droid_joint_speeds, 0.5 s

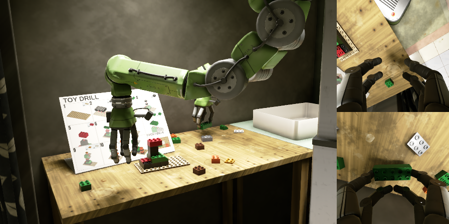R joints 20 16 18 57 151 102 41, 563 -360 63, 13 0 -99, 4 100 0, 73, tips 19 -45 146, 18 44 146, -18 8 141, -18 -8 141. L joints 17 -27 60 68 136 125 60, 420 298 121, 0 0 -100, -50 86 0, 48, tips 18 32 146, 18 -32 147, -18 -31 147, -18 31 146. Torso joints 838. Base. Camera -233 901 427, 61 -77 -20, -79 -62 -4

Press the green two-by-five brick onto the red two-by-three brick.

[-0.45, -0.43, 0.25, 0.47, -0.27, 0.40, 0.48, 0.54, 0.000, 0.008, -0.002, 0.000, -0.010, -0.003, 0.000, -0.009, -0.003, 0.000, 0.008, -0.003, 0.00, 0.00, 0.00, 0.00, 0.00, 0.00, 0.00, 0.62, 0.000, 0.000, 0.000, 0.000, 0.000, 0.000, 0.000, 0.000, 0.000, 0.000, 0.000, 0.000, 0.000, 0.000, 0.000, 0.000]
